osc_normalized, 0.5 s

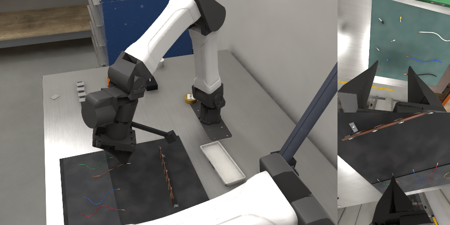R 357 -149 46, 30 -5 -95, 14 99 -1, 0. L 397 296 105, -8 -3 -100, 0 100 -3, 75. Camera 433 491 697, -23 -76 -61, -96 29 0

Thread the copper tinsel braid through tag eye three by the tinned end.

[-0.323, 0.136, 0.043, 0.050, 0.286, 0.078, 1.00, 0.000, 0.000, 0.000, 0.000, 0.000, 0.000, -1.00]
